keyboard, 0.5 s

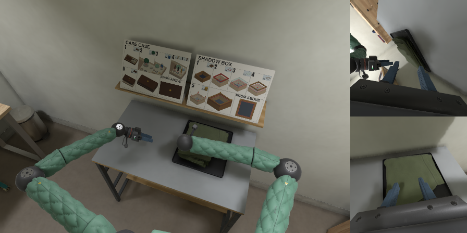R 137 1117 764, 39 68 62, 91 -18 -37, 51. L -149 1168 790, 91 40 -5, -21 56 80, 50. Base. Camera 2101, 0 77 64, 100 -1 0

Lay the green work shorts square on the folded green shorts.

R> d29 r47 s33 i3 q2 j7 L> a19 r8 w2 i4 e2
